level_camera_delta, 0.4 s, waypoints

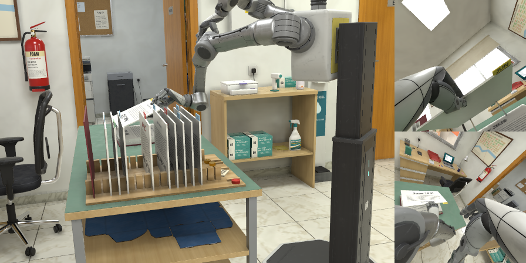R 53 50 2037, 0 100 0, -81 0 58, 104, tips 9 -10 133, 25 112 135, 7 113 135, -11 113 131. L -221 327 2024, -85 45 -26, 43 89 13, 0, tips 17 -43 134, 18 -58 135, 7 -48 67, -11 -47 60. Base. Camera 1333, -1 23 97, 100 3 0

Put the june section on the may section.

R501500500 L508534503498500506500t504465482i508534479m500500500r500501500 B500500500
